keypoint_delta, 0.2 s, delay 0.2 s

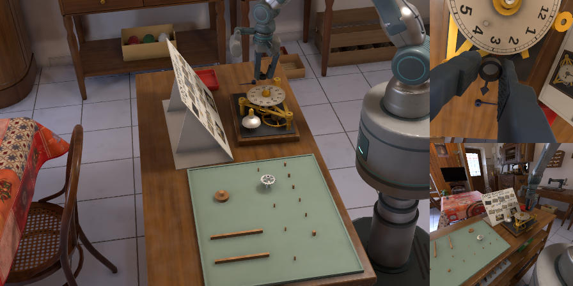R 107 1102 1810, -10 100 -2, -99 -10 -8, 26. Base. Camera 1242, -3 61 79, 100 5 0

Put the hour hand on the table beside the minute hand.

R502538597475498501526503505 B500500500
